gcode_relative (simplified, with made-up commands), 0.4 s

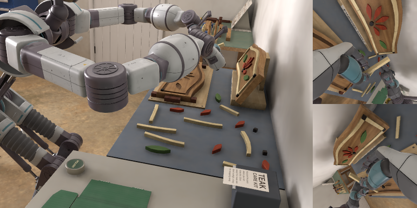R 830 110 216, 0 100 0, 50 0 -86, 25, tips 21 35 153, 33 81 155, 9 81 154. L 787 184 189, 0 -100 -3, -51 -2 86, 9, tips 21 -38 154, 34 -68 155, 10 -68 154. Camera 721 -1272 609, -9 89 -44, 99 13 6

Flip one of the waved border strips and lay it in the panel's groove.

T1 G91 G1 X-33.7 Y-60.4 Z4.8 A-4.6 B-2.5 C4.0 S23.3
T2 G91 G1 X-25.4 Y51.5 Z-21.5 A14.8 B-6.5 C-9.8 S0.0
